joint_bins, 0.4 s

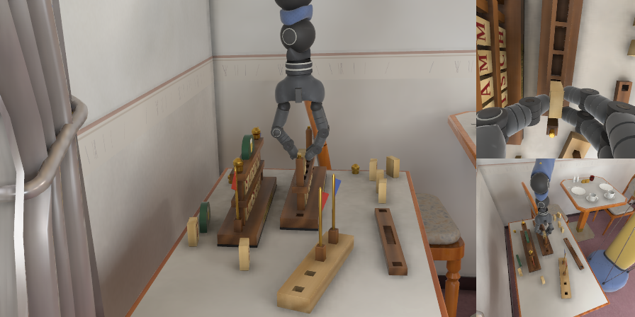R joints 91 55 -116 103 -66 -4 -27, 694 -409 159, -2 1 -100, -96 28 2, 13, tips 0 -18 176, 15 18 178, -15 17 178. Torso joints 858. Base. Camera 979 854 541, -10 -95 -29, -99 12 -5

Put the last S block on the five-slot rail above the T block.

126 124 128 120 126 134 128 0 128 128 128 128 128 128 128 128 128 128 128 128 128
